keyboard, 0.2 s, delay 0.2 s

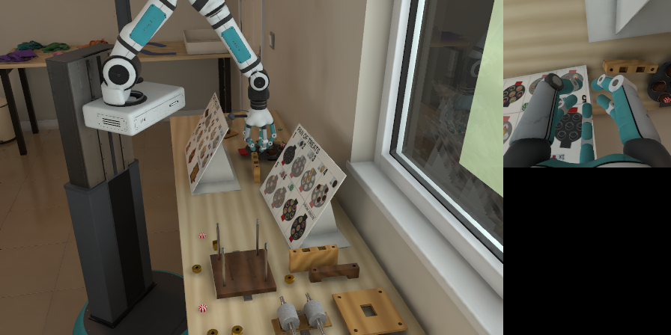R 23 730 1602, 0 100 1, 77 -1 64, 35, tips 0 -26 147, 24 -7 147, 15 20 146, -15 21 147, -24 -8 147. Base. Camera 1773, 0 46 89, 100 0 0

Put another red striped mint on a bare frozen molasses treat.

> a21 f7 s43
